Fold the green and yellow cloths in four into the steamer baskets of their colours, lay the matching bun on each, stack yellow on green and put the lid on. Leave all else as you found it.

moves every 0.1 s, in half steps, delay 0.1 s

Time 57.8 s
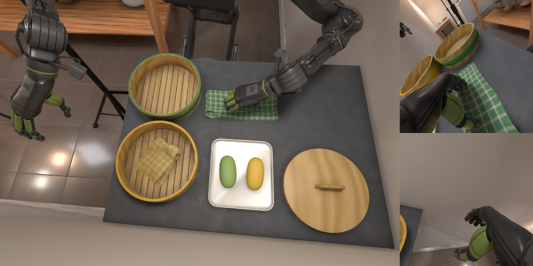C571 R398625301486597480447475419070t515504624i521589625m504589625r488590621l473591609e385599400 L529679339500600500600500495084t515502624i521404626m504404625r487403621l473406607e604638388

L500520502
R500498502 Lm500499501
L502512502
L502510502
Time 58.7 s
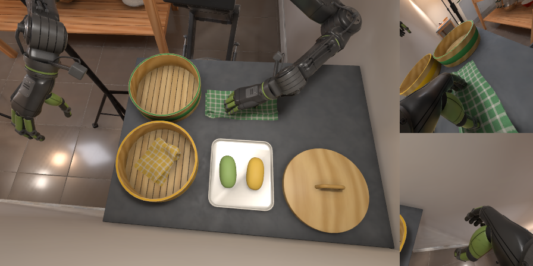C571 R398625301486597480447475419070t515504624i521589625m504589625r488590621l473591609e385599400 L529680339499600499600501495084t515503625i521404625m504405625r487403621l473406607e604639389

hold
Lt500498500i500504501m499500500r500507500l499503501
Lt500491501i500508501m500503500
L502510504502500500500t500484501i499511501m500505500
Lt500482501i499509500m500506500r500503500
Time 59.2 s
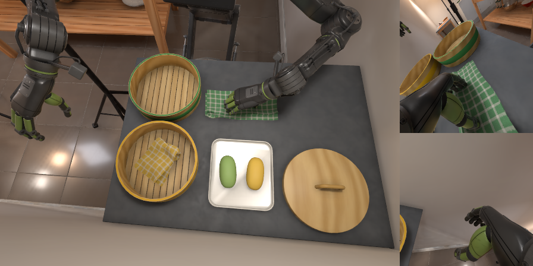C571 R398625301486597479447475419070t515504624i521589625m504589625r488590621l473591609e385599400 L529680339499600499600501495082t515502625i521407626m504404625r487409621l473411609e604639389

Lt501482501i500507500m500506500r500503500l499498499
Lt501483500i500506500m500506500r500504500l499500500
Lt501485499i500505500m500505500r500504500l500501499
Lt501485499i500505500m500505500r500505500l500501499
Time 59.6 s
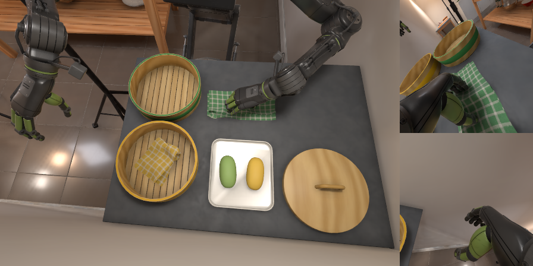C571 R398625301486597479447475419070t515504624i521589625m504589625r488590621l473591609e385599400 L529680339500600499600500495064t514493626i521417626m504411625r487413621l473414610e604639388

Lt502485498i500507499m500507499r500507500l500504499
Lt502487498i500509499m500509500r500509500l499506498
Lt502488498i500510499m500509500r500509500l499507498
Lt501494499m500507500r500509500l499506499
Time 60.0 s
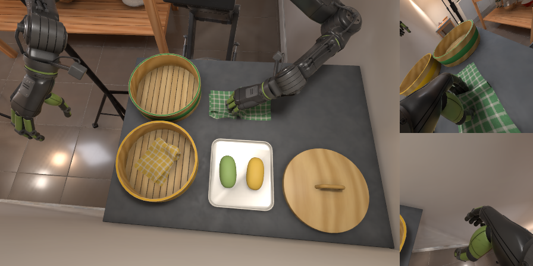C571 R397625301486597480447475419070t515504624i521589625m504589625r488590621l473591609e385599400 L529680339500600499600500495042t515479624i521425625m504419625r487421621l473421610e604639388

Lt500498500m500506500r500508500l500506500
Lt500502501r500506500l500506500
Lr500503500l500503500
Lt500505501i500498500r500498500l500499500
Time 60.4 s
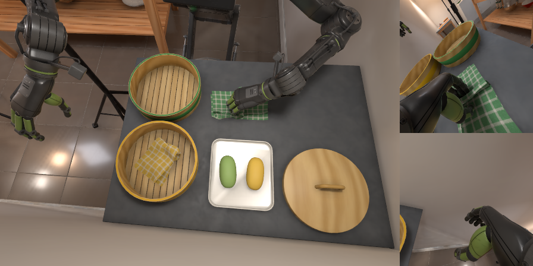C571 R397625301486597480447475419070t515504624i521589625m504589625r488590621l473591609e385599400 L528681339498600500600502495029t516473623i521431624m504427624r487431621l473429609e604639389

Lt500503501i500499501m500499501r500501500l500501500
Lt500497500i500502500m500501500
L504508502500500500500t500491499i500505500m500502500
Lt501487497i500507498m500504499l500501500
Lt501489497i500507498m500504499r500502500l500502500
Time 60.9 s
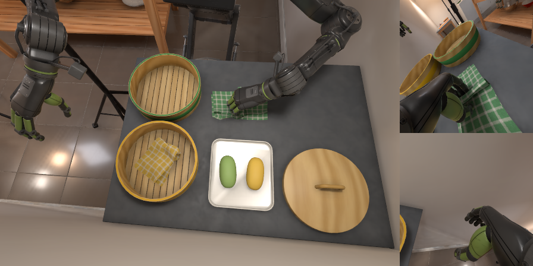C571 R397625301486597479447475419070t515504624i521589625m504589625r488590621l473591609e385599400 L529681339498600499600502495022t516468622i521434624m504429624r487433621l472431609e604639389

L502508504502500500500t501492498i500505499m500504500r500503500l500503500
Li500503500
L504504502500500500500i500503500m500503500r500502500l500502500
L504506502t500497499i500503500r500502500l500502500
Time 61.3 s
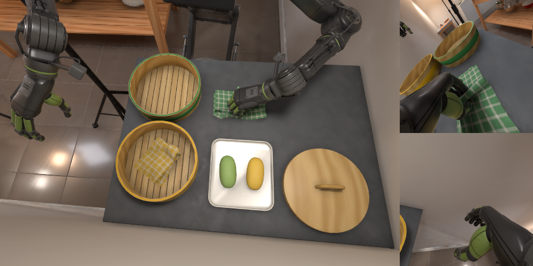C571 R397625301486597480447475419070t515504624i521589625m504589625r488590621l473591609e385599400 L528681339497600500600503495007t517459620i521440623m504434623r487436621l472434609e604640389

Lt500497500i500503500m500503501r500503500l500503500
Li500503500
Li500503500l500502500
Lt500495498i500504499m500503500r500502500l500502500
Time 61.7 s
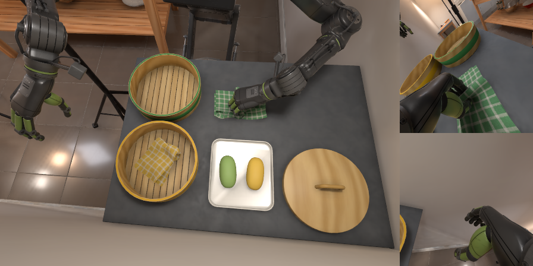C571 R397625301486597479447475419070t515504624i521589625m504589625r488590621l473591609e385599400 L528681339497600499600503495004t517458621i521441624m504437624r487439621l472437609e604640389

Li500505499r500502500l500502500
Lr500502500
Ll500501500
Lt500495499r500501500l500501500
Lm500502500
Li500505499r500501500l500501500
Lt500494498i500506499m500502500r500502500l501502500
Lm500502500
L502500504
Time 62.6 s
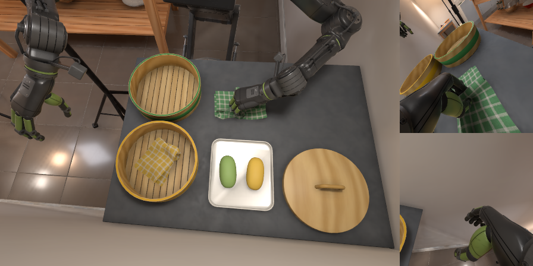C571 R398625301486597480447475419070t515504624i521589625m504589625r488590621l473591609e385599400 L529681339497600499600503495001t517457621i521442624m504440624r487442621l472440609e604640389

L504490504t500493498i499506498r500501500l500501500
L502478502i499506498m500501500r500501500
L500468502i500507498l500501500
L500472504t501493498m500502500r500502500l500501500
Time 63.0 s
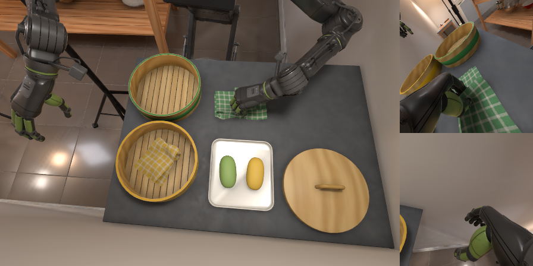C571 R398625300486597480447475419070t515504624i521589625m504589625r488590621l473591609e385599400 L529679339497600500600503495000t516456621i520442624m504441624r487444621l473442609e605639389

Lt501493497l500502500
L498494502t501492497i499508497
Lm500502499r500501500
hold
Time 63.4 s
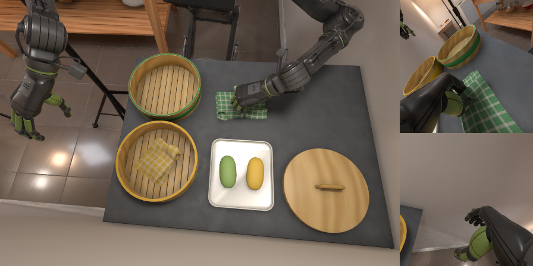C571 R398625301486597480447475419070t515504624i521589625m504589625r488590621l473591609e385599400 L529676339497600500600503495000t516456621i521442625m504443624r487445621l473444609e605638389

hold
hold
L500480502
L500458502
L500426500
